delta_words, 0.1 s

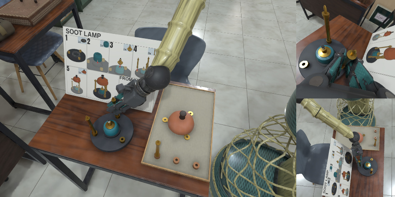R -138 589 428, -71 70 -3, -5 -1 100, 11. Camera 671, -1 78 63, 100 1 0

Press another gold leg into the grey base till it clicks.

R left 1 up 3 tipaway 0 open 31
